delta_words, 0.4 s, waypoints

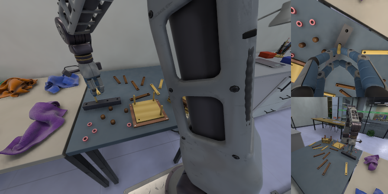R -242 284 396, 0 100 0, -68 0 74, 4, tips 19 -11 146, 18 9 146, -18 6 146, -18 -6 146. Base. Head -20 39. Camera 375, 0 63 78, 100 0 0

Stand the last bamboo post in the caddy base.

R right 57 up 27 near 24 close 4t500509496i500485494m500487494r500513494
